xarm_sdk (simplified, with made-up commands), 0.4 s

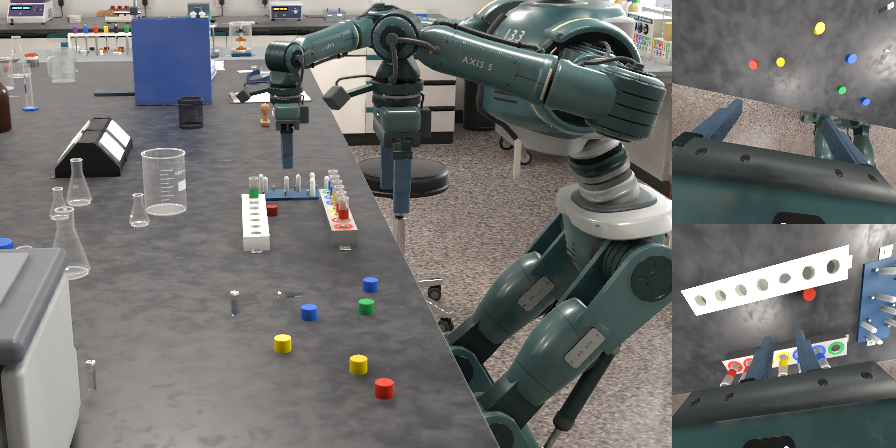R 494 -245 132, -1 0 -100, 0 -100 0, 31. L 387 458 253, 0 -1 -100, -1 -100 1, 110. Base. Camera 600 1770 613, -10 -95 -29, -99 10 0
right.set_servo_cartesian([494.2, -244.6, 132.4, -179.9, 0.7, -0.1])
right.set_gripper_position(236)
left.set_servo_cartesian([387.0, 457.6, 253.2, 179.7, -0.1, -0.5])
left.set_gripper_position(850)
base.move(0.0, 0.0, 0.0)

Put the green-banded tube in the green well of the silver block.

right.set_servo_cartesian([561.8, -262.1, 95.0, -180.0, 0.3, -0.1])
left.set_servo_cartesian([386.8, 457.7, 252.8, 179.6, -0.1, -0.5])
base.move(-0.1, 0.2, 0.0)
